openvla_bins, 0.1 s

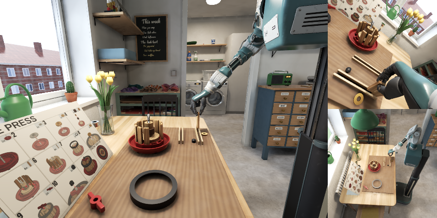R 199 24 911, 1 97 23, -99 -2 13, 4, tips 15 36 124, 25 54 126, 6 57 125, -10 41 61, -21 40 55. Base. Camera 1136, -1 -97 -24

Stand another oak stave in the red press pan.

118 129 115 128 136 130 0 128 128 128 128 128 128 128 128 128 128 128 127 128 128 128 128 128 128
